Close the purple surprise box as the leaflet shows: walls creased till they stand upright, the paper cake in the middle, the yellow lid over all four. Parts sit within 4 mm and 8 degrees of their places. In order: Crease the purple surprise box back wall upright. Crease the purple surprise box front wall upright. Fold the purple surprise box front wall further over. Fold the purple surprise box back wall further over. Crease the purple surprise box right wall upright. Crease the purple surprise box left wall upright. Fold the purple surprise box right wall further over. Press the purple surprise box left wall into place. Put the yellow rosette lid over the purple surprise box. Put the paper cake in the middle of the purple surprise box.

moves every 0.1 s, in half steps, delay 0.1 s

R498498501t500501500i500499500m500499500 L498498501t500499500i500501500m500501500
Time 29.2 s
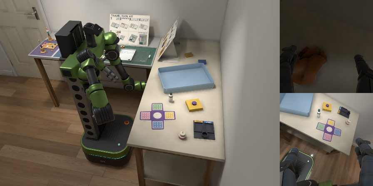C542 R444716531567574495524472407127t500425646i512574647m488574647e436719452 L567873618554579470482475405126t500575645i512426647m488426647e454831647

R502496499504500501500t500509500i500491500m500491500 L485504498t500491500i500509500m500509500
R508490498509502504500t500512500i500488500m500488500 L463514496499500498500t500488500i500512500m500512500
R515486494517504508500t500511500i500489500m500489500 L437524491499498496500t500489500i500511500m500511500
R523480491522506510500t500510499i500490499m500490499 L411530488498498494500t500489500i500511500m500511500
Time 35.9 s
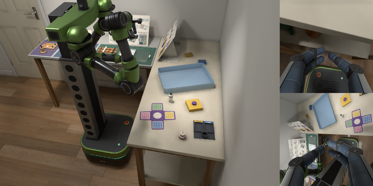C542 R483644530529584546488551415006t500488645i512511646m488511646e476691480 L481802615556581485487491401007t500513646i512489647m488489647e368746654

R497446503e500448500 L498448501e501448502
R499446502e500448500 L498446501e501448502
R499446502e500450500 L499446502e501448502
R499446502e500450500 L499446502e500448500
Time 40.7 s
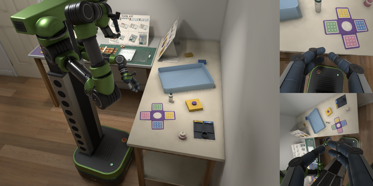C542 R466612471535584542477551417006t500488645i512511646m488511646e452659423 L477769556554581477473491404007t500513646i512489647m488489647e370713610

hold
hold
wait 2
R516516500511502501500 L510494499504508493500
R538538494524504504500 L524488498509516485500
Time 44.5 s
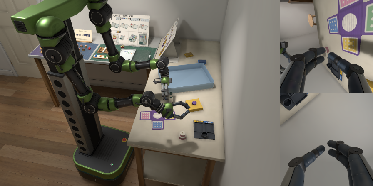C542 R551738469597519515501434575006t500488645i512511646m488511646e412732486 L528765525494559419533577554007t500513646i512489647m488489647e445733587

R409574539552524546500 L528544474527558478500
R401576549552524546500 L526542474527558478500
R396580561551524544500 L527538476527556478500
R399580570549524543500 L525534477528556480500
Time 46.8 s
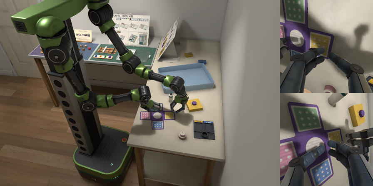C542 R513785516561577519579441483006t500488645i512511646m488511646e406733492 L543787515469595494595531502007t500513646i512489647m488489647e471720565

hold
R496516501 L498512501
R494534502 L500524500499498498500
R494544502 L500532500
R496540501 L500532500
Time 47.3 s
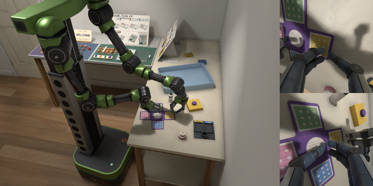C542 R512787516562577519579441483006t500488645i512511646m488511646e406733492 L543789515469595494595531503007t500513646i512489647m488489647e471719565

R498532501 L498526501
R498524501 L498518501
L490508501
Rt500498501 L482504501t500501500
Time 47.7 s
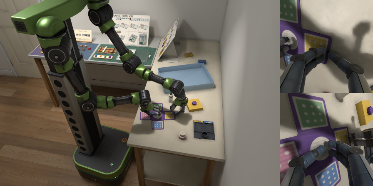C542 R512793516562577519579441484005t500490644i512511646m488511646e406733492 L544794515470595494595530503006t500512645i512489647m488489647e472719564

Rt500496502 L477504500
Rt500495502 L480502501
Rt500494503 L484498500501502502500
Rt500493503 L486492502
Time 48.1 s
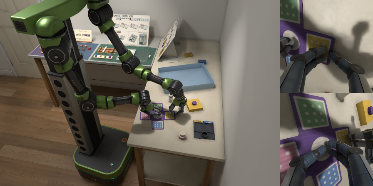C542 R512794517562576519579441484003t500491644i512511646m488511646e406733492 L542794515471595494596529503008t500514646i512489647m488489647e470720565

L488486501499502504500
Rt500492503 L490478503498502507500t500495499
L488470503494502508500t500493498
Rt500491504 L485462504494504510500t500491498
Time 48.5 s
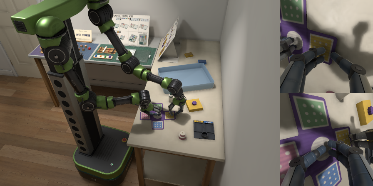C542 R512794516562576519579441483004t500491644i512511646m488511646e406733492 L540791515470595494595530502012t500518647i512489647m488489647e469721566

Rt500491504 L476456504493506512500t500490497
Rt500490504 L470452504493506514500t500489497
L460454504493504512500t500488496
Rt500490503 L451458503495504512500t500487496
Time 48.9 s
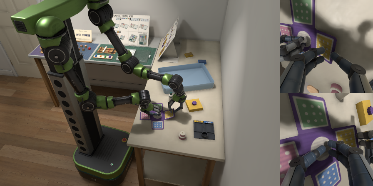C542 R512793516562576519579441484005t500490645i512511646m488511646e406733492 L539784515465593491594535498012t500518647i512489647m488489647e468722567

Rt500489503 L441466503t500488496
L436476502t500492497
Rt500489504 L443482503t500498499
Rt500488504 L455486502t500502501
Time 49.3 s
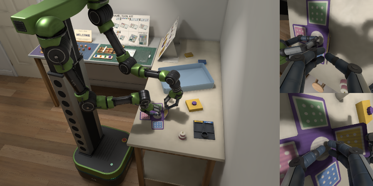C542 R512793516562576519579440483005t500489645i512511646m488511646e406733492 L532777516462592489592538496000t500505643i512489647m488489647e463725570

L478490502t500503502
L502492501t500504502
R498502501t500488504 L527488501t500504501
R494494502 L539482500t500505501
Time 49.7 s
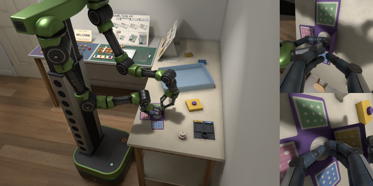C542 R512793516562576519579440483006t500489645i512511646m488511646e406733492 L525775516461591489592539496001t500507644i512489647m488489647e460727571

R482478503499498504500t500488504 L520492497501500502500
R464468503500498506500t500489503 L487510497503498503500
R435466505501498510500 L456528497503496505500
R413472506501496512500t500503499 L441538497505496505500
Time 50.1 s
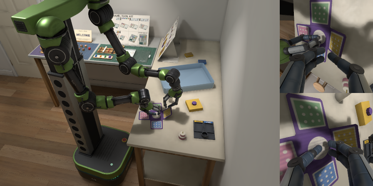C542 R510791517560578519580442484015t500479649i512511646m488511646e404734492 L530774516459591490591541496006t500512645i512489647m488489647e464725569

R394484507500496515500t500509497 L437544498505496505500
R392494506500496515500t500510497 L437550498508496506500
R399500502500496515500 L446548500
R409504501499496513500 L457546501505498505500
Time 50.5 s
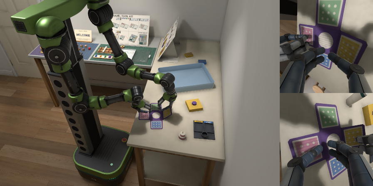C542 R493787518554582520584448486010t500485647i512511646m488511646e393735491 L519781515457590492590544500006t500512645i512489647m488489647e458727571

R430512500501498510500 L469538502
R449516501500498508500 L480532503
R471514501 L488520503
hold
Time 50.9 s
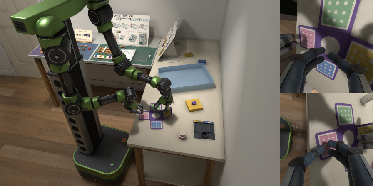C542 R480789518548585521588454487007t500487646i512511646m488511646e384735489 L513789515455589494589546502006t500512645i512489647m488489647e455729572

hold
hold
hold
R496512501 L496510501
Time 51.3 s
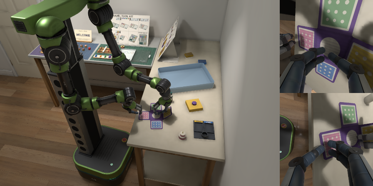C542 R479790518547586522588455487007t500487646i512511646m488511646e383735489 L513790516455589494589546502006t500512645i512489647m488489647e454729572

R494522502 L495522503500498500500
R494526502500498500500 L495528503
R498518501 L497524503
R506510500 L498514501
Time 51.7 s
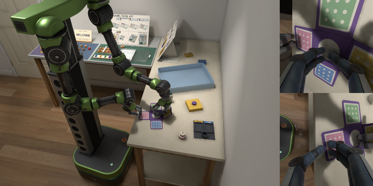C542 R478793518547586522588455488007t500487646i512511646m488511646e383735489 L512793516455589494589546502006t500512645i512489647m488489647e454729572

R515504500 Lt500502501
R518502499
R516500500 L496506501t500504503
R513496501499502498500t500498501 Lt500505503
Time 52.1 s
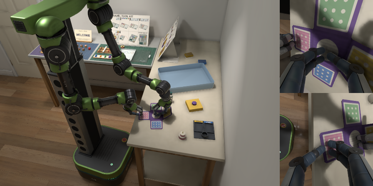C542 R480793518546586522589455488006t500488645i512511646m488511646e385735489 L513794516455589493589545503003t500509644i512489647m488489647e454729572

R511492501 Lt500506503
R509484502498502494500 Lt500507503
R509476502500502494500 Lt500508503
R511468501500502492500t500504499
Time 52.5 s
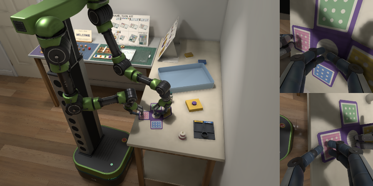C542 R481792518547586521588454488011t500483647i512511646m488511646e385735489 L513794516455589493589545503003t500509644i512489647m488489647e454729572

R515460500501504489500t500505498 Lt500510504
R521454501501504487500t500507498
R527450501500504485500t500508497 Lt500510504
R537450500500504485500t500510497 Lt500510504
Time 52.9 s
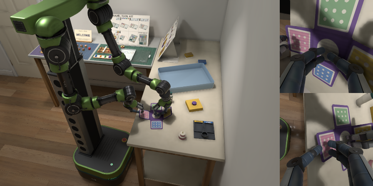C542 R482786518551583521586451486013t500482647i512511646m488511646e384735489 L513794516455589493589545503004t500510645i512489647m488489647e454729572

R546452500t500510496 Lt500510504
R556460500500504492500t500510497 Lt500510503
R556468500 Lt500510503
R551476499 Lt500511503
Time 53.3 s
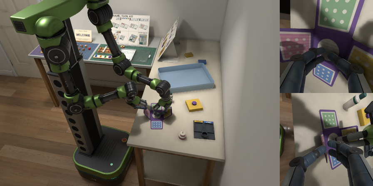C542 R489778518556580520583446485003t500491643i512511646m488511646e388735490 L513793516455589493589545503005t500511645i512489647m488489647e454729572

R539484500t500499501
R513492501t500498501 Lt500513504
R486498502t500497501
R461508502t500497501 L492502502t500513504
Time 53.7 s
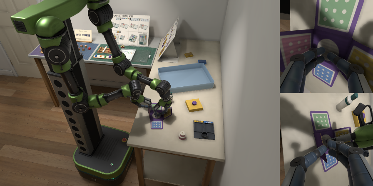C542 R496775518557580519582445484003t500492644i512511646m488511646e395735491 L513794516455589493589545503004t500510645i512489647m488489647e454729572

R449514501t500497501 L494492502t500514504
R449516503t500497501 L506470500t500513504
R456512505t500497501 L524444498500502500500
R461510508t500499501 L554424492498502499500t500504502
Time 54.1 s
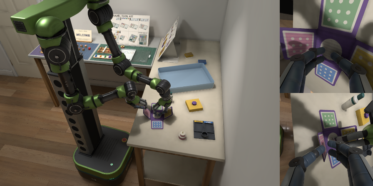C542 R488777518557580519582445484006t500488645i512511646m488511646e387735490 L513791516455589493589545503015t500521648i512489647m488489647e454729572

R459512511 L578420492495504497500t500493498
R457514511 L601434492493504496500t500490497
R457518509 L614454495492504494500t500491497
R465518507 L615484498492504494500
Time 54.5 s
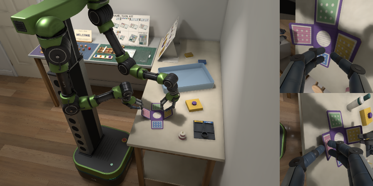C542 R481779520557580519582445484007t500488646i512511646m488511646e381735488 L527779514456589492590544499010t500516647i512489647m488489647e463725568

R470520506 L609510504494502493500
R480520503 L583530507
R488520501 L553536507497500495500
R494512502 L526526505
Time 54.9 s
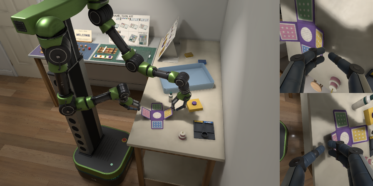C542 R477783521557580519582445484007t500488646i512511646m488511646e375734487 L545780514458590490591542497007t500513646i512489647m488489647e477716564

hold
hold
L498500501
hold
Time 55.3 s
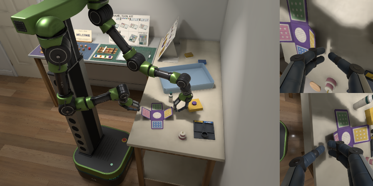C542 R476784521557580519582445484007t500488646i512511646m488511646e375734486 L547783515459591489591541496007t500513646i512489647m488489647e479714564

R498502501 L498502501
R499512502 L498514499500502500500
R501522502499502498500 L496524499
R513522503 L487524499
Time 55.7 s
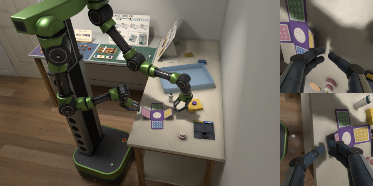C542 R476785521557580519582445484007t500488646i512511646m488511646e375734486 L547785514459591489591540496007t500513646i512489647m488489647e479714564

R523512500 L480514501
R527498501501500496500 L482506501
R525486500500502494500
R527476501499502490500
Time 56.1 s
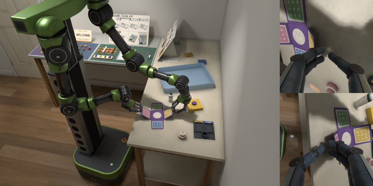C542 R480787521559579519581444483006t500488646i512511646m488510646e377734487 L545787514459591489591540496006t500513646i512490646m488489647e478715564

R531472500499504488500m500501501
R539470500500504484500
R546474500499504482500m500501501 Li500498501
R556480500499504482500m500501501
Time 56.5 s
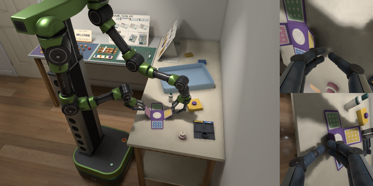C542 R486783521565574517576437482007t500488646i512511646m488511646e379735488 L545787514459591489591541496006t500513646i512490646m488489647e478716564

R560490501499504482500 Li500498500
R564498500499504482500 Li500498500
R564506500500504484500
R560516499499504488500
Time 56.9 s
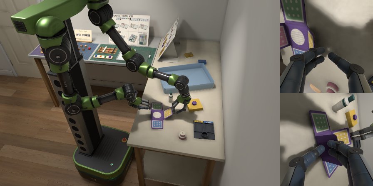C542 R496781521572567515569430481007t500488646i512511646m488512647e384735489 L545787514459591489591541496007t500513646i512489646m488489647e477716564

R553522498
R545528498
R537530499m500501500
R529532499m500500499
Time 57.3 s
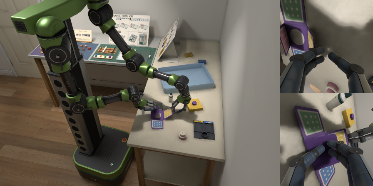C542 R506784520576564514565427480007t500488646i512511646m488511647e390735490 L545787514459591489591541496007t500513646i512488646m488489647e477716564

R522532498t500500499
R516530500
R513530501
R508520500t500499500
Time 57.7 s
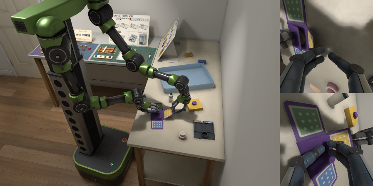C542 R511791520576564514565427480006t500488645i512511646m488511646e395735491 L545787514459591489591541496007t500513646i512488646m488489647e477716564

R504510499
hold
R498502499t500496502
R494490500t500495502 L498500501i500499501
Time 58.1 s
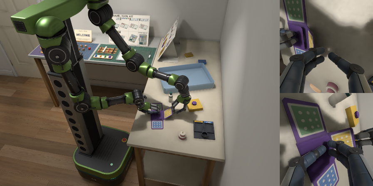C542 R512792520576564514565427480004t500491644i512511646m488511646e396735492 L545787514459591489591540496007t500513646i512489646m488489647e477716564

R487476499t500494503
R480466501
R476462502 Li500501500
R468464502
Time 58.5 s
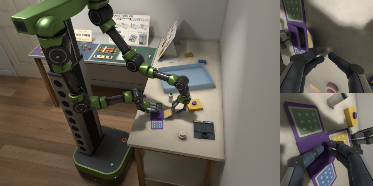C542 R510788520576564514565427480009t500486646i512511646m488511646e395735491 L545787514459591489591541496007t500513646i512488647m488489647e477716564

R463466501t500501499
R457472501t500502499
R453484502
R449508503501498502500
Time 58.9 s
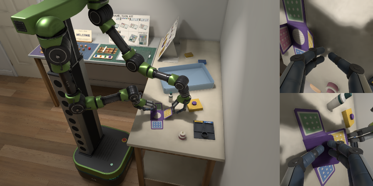C542 R503783520576564514565427480008t500487646i512511646m488511646e389735490 L545787514459591489591541496007t500513646i512488647m488489647e477716564

R451530503501498504500
R463546501 L494498502
R480548501 L492498500
R492538500501500502500 L488494501
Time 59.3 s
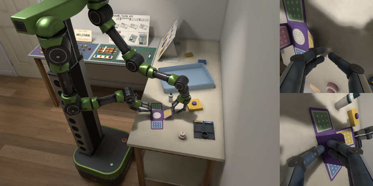C542 R496788521575565514567428480008t500487646i512511646m488511646e383735488 L544787514459591489591540496007t500513646i512489647m488489647e477716564

R498522501 L484486502499500502500
L476478502499500504500
L468472502500500506500
R496498499 L457470501498500509500i500500499
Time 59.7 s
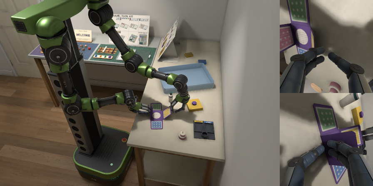C542 R496792521574566515567429480008t500487646i512511646m488511646e382735488 L542785515458590489591542495007t500513646i512489647m488489647e475717565

Rm500500501 L449472503499500511500
L441478503497500513500
L435486503497500513500i500499501
R498500501 L430496502499500511500i500499501
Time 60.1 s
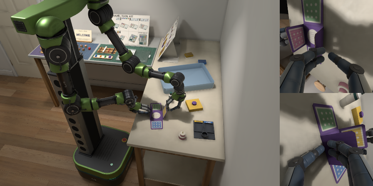C542 R495792520574566515567429480008t500487646i512511646m488511647e382735488 L533780515453587488588547495006t500513646i512490646m488489647e470721567

L426506503498500509500i500499501
L431516504500500506500
L437524504
L447530502
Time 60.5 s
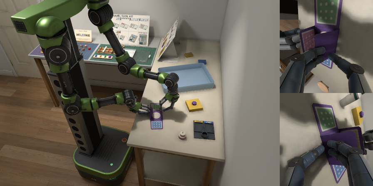C542 R495792520574566515567429480008t500487646i512511646m488511647e382735488 L521782515449585487586551495007t500513646i512489647m488489647e463725570

L455536502
L463538501
L472536503
L480534501i500499500
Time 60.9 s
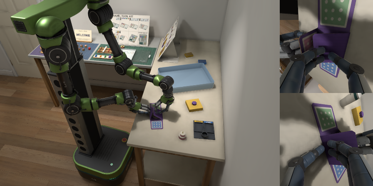C542 R495792520574566515567429480008t500487646i512511646m488511647e382735488 L513788516448585487586552495007t500513646i512489647m488489647e457728573

Rm500500499 L486530502
L490522501
R498498501 Li500501500
Li500501500
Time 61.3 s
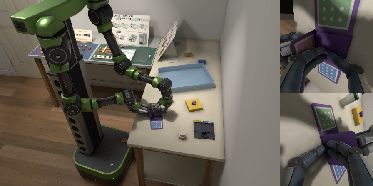C542 R495792520574566515567429480007t500487646i512511646m488510646e382735488 L512792516448585487586551495005t500510644i512488647m488489647e455729574

Rm500501501 L494502502t500503502
L499490502t500504502
L504478501t500505502
L515466500
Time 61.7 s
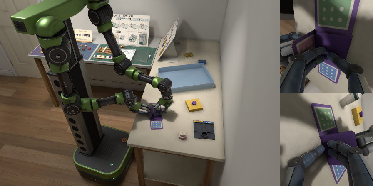C542 R495792520574566515567429480007t500487646i512511646m488511646e382735488 L512792516448585487586551495005t500511645i512489647m488489647e455729574

L525456500
R496496501 L533454500
R492492502 L543456499t500499500
R480482501 L558462499
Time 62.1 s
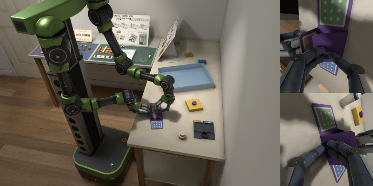C542 R495792520574566515567429480008t500487646i512511646m488511647e382735488 L516785516448585487586551495008t500514646i512489647m488489647e458728573

R471472501 L570470498499500496500
R473476501 L574480497500500494500
L568490499502500491500
L547496498502500491500
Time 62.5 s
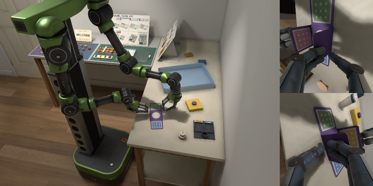C542 R491788520574566514567429480008t500487646i512511646m488511647e378734487 L528780515450586487586550495007t500513646i512489647m488489647e466724569

hold
hold
hold
L496498501500500500500
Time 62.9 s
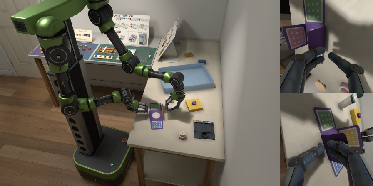C542 R491788521574566515567429480008t500487646i512511646m488511647e378734487 L533780515452587488588547495007t500513646i512489647m488489647e470721567

Ri500501501m500499500 L499496502
R488502493503506503500t500504499i500498500m500497499 L505480503500492500500
R477506483508516506500t500502500i500499500m500499500 L509462504498480501500
R474510472515526509500t500503499i500498499m500497499 L498448507499462502500
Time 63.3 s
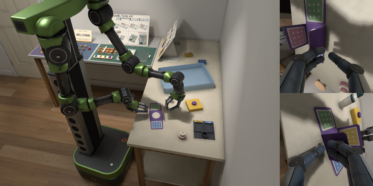C542 R490788520574566514567430478005t500489645i512511646m488510646e378734487 L533779515453587487588547497007t500513646i512489647m488489647e470721567

R480512464520534511500t500499500i500499500m500501500 L478444512497448503500
R494508454526540514500t500499500 L458446519497438503500
R503502450529546517500 L448452524494432502500
R510494446532548519500 L444464529494428502500
